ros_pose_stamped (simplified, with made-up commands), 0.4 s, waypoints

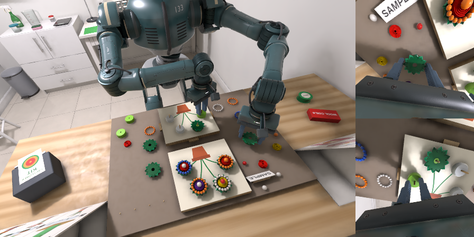R 401 67 66, 0 0 -100, 43 -90 0, 22. L 578 190 59, 0 0 -100, -66 -75 0, 56. Base. Camera 875 -102 568, -67 9 -74, 23 97 -9
right_pose: {position: {x: 0.4008, y: 0.0669, z: 0.0665}, orientation: {x: -0.976, y: -0.218, z: 0.000, w: 0.002}}
right_gripper: {position: 0.0217}
left_pose: {position: {x: 0.5781, y: 0.1905, z: 0.0589}, orientation: {x: 0.935, y: -0.356, z: -0.002, w: 0.000}}
left_gripper: {position: 0.0558}
base: {forward: 0.0000, left: 0.0000, turn_left: 0.000}

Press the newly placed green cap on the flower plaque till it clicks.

right_pose: {position: {x: 0.4008, y: 0.0669, z: 0.0663}, orientation: {x: -0.976, y: -0.218, z: 0.000, w: 0.001}}
left_pose: {position: {x: 0.5789, y: 0.1911, z: 0.0662}, orientation: {x: 0.935, y: -0.355, z: -0.002, w: 0.000}}
left_gripper: {position: 0.0553}
base: {forward: -0.0001, left: 0.0001, turn_left: 0.000}
